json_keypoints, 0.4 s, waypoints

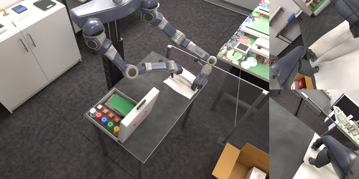R 327 293 15, 0 2 -100, -20 98 2, 33, tips 15 23 124, 24 71 125, 6 71 126, -10 40 66, -21 39 59. L 519 327 15, 0 -1 -100, -19 98 -1, 26, tips 15 -29 124, 24 -71 126, 6 -68 125, -10 -41 64, -21 -39 58. Base. Camera 1009 -620 1284, -48 36 -80, 62 79 -2
{"right": {"points": [327.2, 290.1, 135.4, 332.0, 267.1, 14.8, 321.6, 318.8, 16.1], "thumb": [15.2, 23.0, 124.1], "index": [24.0, 70.8, 125.2], "middle": [6.3, 70.8, 125.5], "ring": [-9.5, 40.4, 65.8], "little": [-21.0, 39.5, 59.5]}, "left": {"points": [518.9, 328.2, 135.0, 514.7, 349.8, 14.8, 523.5, 305.0, 15.2], "thumb": [15.1, -29.2, 124.1], "index": [24.0, -71.5, 125.5], "middle": [6.4, -68.4, 125.2], "ring": [-9.6, -40.6, 63.8], "little": [-21.4, -39.0, 57.7]}, "base": [0.0, 0.0, 0.000]}

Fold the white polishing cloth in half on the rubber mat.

{"right": {"points": [323.7, 312.7, 134.5, 333.0, 264.4, 21.0, 321.3, 322.5, 11.2], "thumb": [15.0, 17.6, 124.7], "index": [24.0, 70.7, 125.2], "middle": [6.3, 70.4, 125.6], "little": [-21.7, 39.3, 58.7]}, "left": {"points": [518.5, 328.6, 131.6, 514.1, 350.7, 11.6, 522.8, 306.1, 11.6], "thumb": [15.2, -28.7, 123.8], "index": [23.9, -69.3, 125.3], "middle": [6.4, -68.1, 125.0], "ring": [-9.6, -40.6, 64.0], "little": [-21.2, -38.9, 58.3]}, "base": [0.1, 0.0, 0.000]}
